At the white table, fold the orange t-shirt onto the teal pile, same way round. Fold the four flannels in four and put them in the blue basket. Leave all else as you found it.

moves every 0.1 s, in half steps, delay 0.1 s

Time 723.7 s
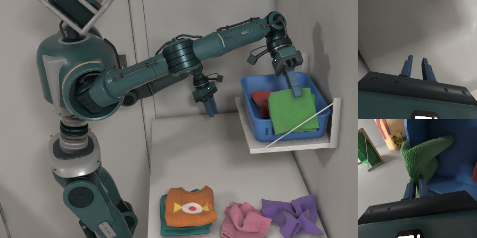C529 R569659554521576438498564577010e492621551 L519749706531593479445500417024e430719710

R501510494
R501510494
R501510494498500502500
R499510494
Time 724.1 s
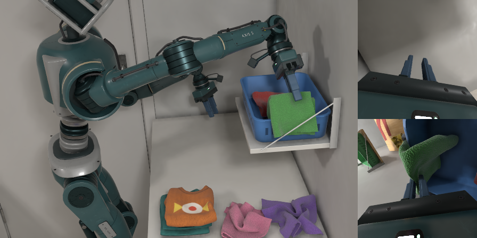C529 R569661552521576438498564577010e492622550 L519749706531593479445500417024e430719710

R499510494498502502500
R499510492
R501508494
hold
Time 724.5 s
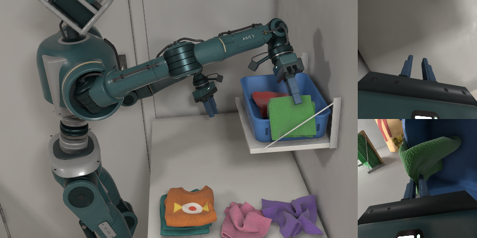C529 R569664551519575437498564576010e492623549 L519749706531593479445500417024e430719710

hold
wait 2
R500486500
R500468500
R500448500500500498500
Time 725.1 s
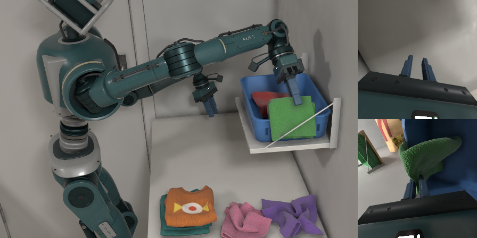C529 R569662551519575437498564576010e492622550 L519749706531593479445500417024e430719710

R498436500e489474511
R498430500502500496500e489470513
R496430498502502496500e489472513
R494432495502502496500e487474511
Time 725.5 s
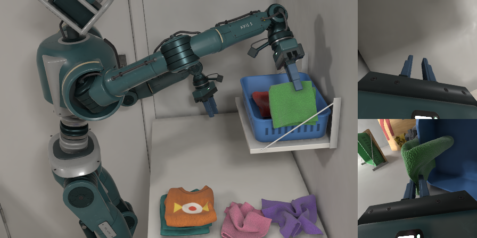C529 R568647551521576438500563578010e490617552 L519749706531593479445500417024e430719710

R491434491501502494500
R482446474499500492500
R476462456497500490500
R475478440495500490500
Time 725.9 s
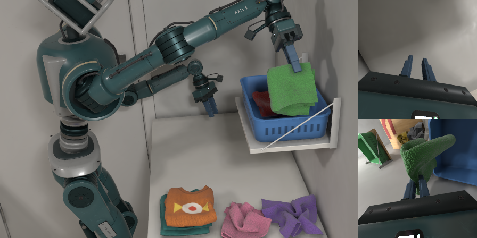C529 R566636548524575438502563578010e485612548 L519749706531593479445500417024e430719710

R481490436495502492500
R490500435
R498510434
R501524438
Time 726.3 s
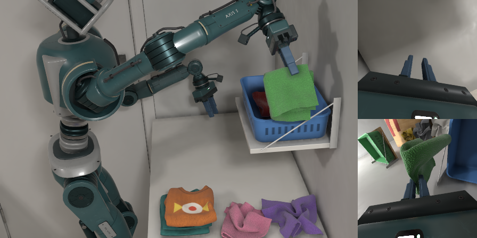C529 R562635534527572437506565576010e481614538 L519749706531593479445500417024e430719710

R502536450
R502552474e490518473
R500562498
R500562520500500502500
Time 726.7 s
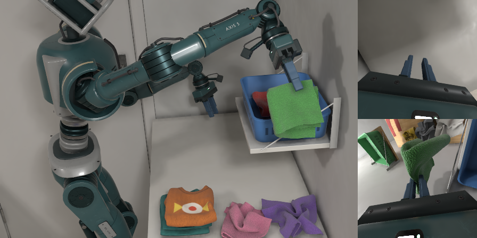C529 R563645526527572436506565576010e479618532 L519749706531593479445500417024e430719710

R503552534502500504500
R510534551503500506500
R513518561503500508500
R511508555
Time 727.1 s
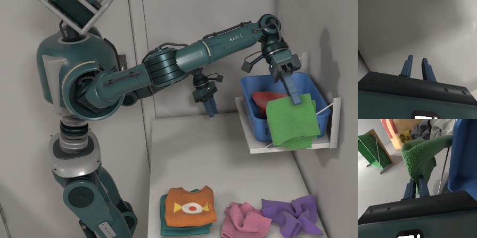C529 R564653534525574437503564577010e484620537 L519749706531593479445500417024e430719710

R508504541502500504500
R504500520
hold
hold
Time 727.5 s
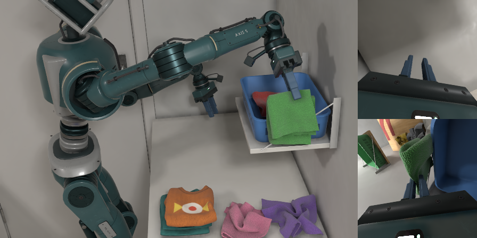C529 R565654541523575438502563577010e486619541 L519749706531593479445500417024e430719710

hold
hold
hold
hold
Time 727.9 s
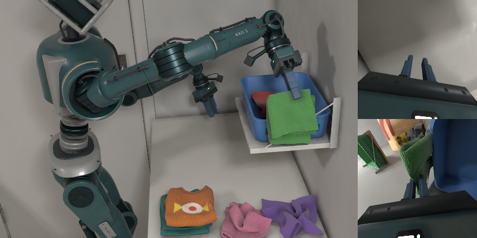C529 R565654541523575438502563578010e486619541 L519749706531593479445500417024e430719710

hold
R500500504
R501502508
R501502512
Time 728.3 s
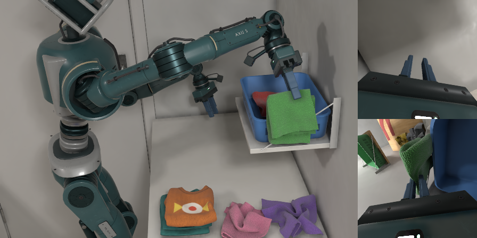C529 R565654542523575438502563578010e486619541 L519749706531593479445500417024e430719710

R501502512
R501502512500498502500
R501504512
R503502512
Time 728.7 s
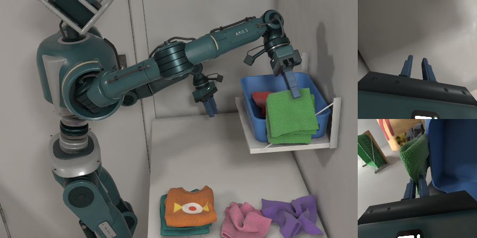C529 R566654544523575438501563577010e487619543 L519749706531593479445500417024e430719710

R503502512
R501502512500498500500
R501504512
R501504510e499494508
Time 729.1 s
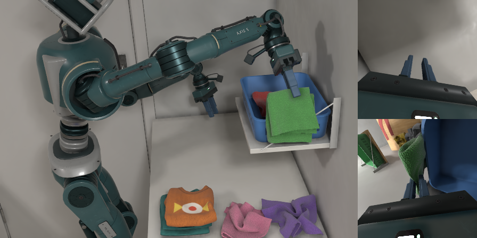C529 R566655547523575438500563577010e488619544 L519749706531593479445500417024e430719710

R501504512
R501502512
R501502512502498500500
R503504510
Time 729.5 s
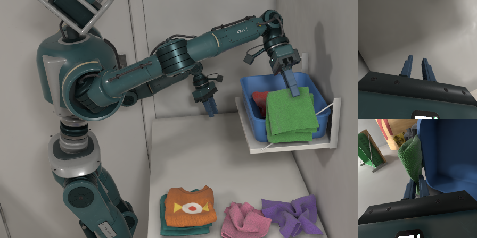C529 R566655549523575439500563578010e488619546 L519749706531593479445500417024e430719710

R503504512500498502500
R501504512
R501504512
R501504512
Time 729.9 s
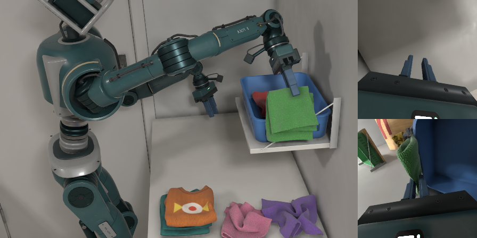C529 R567656551523576439499563578010e489619547 L519749706531593479445500417024e430719710

R501504512500498500500
R501504512
R501504512
R503504512
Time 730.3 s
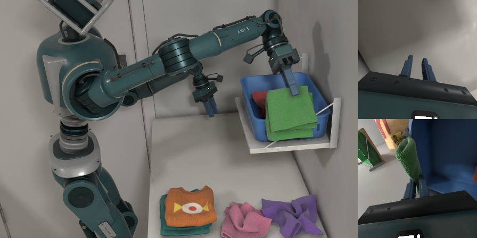C529 R567657554524576439498563578010e490619548 L519749706531593479445500417024e430719710

R503504510
R501504510
R501506510
R501506510
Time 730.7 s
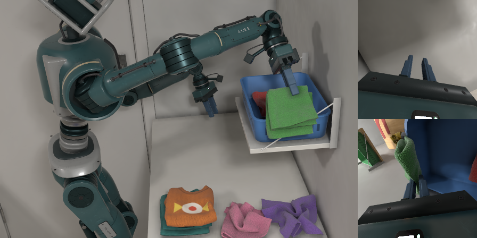C529 R567658556524576439498563578010e491619550 L519749706531593479445500417024e430719710

R503506510
R503504510500500502500
R501504512
R501504510
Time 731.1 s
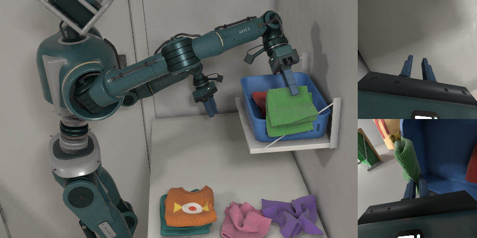C529 R568659558523576439498563578010e492620552 L519749706531593479445500417024e430719710

R501506510
R501506510
R501506510498500500500
R503506510
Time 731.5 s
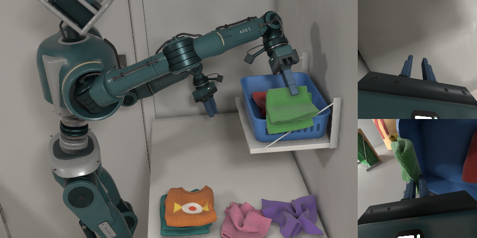C529 R568660560523575439498563577010e492620553 L519749706531593479445500417024e430719710

R503506510
R501506510
R501506510
R501506510500500502500
